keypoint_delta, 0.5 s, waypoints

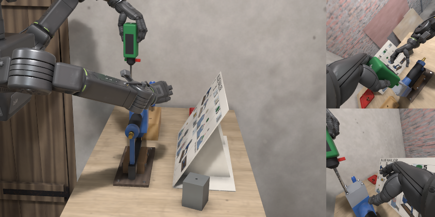R -27 398 1243, -25 47 85, 88 -25 40, 68, tips 13 -1 104, 18 80 105, 4 80 105, -10 80 102, -24 81 89. L -97 244 1323, -2 100 -5, -95 0 31, 35, tips 16 -17 104, 17 -66 105, 5 -64 105, -11 -59 102, -23 -61 92. Base. Camera 1463, 1 34 94, 100 -2 0

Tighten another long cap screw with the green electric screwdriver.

R500500500496502499504500502t500500500i500501500m500499499r500500500l500500500 L507482500515499496488499505t501461483i500524493m499511496r500504498l500500500 B500500500
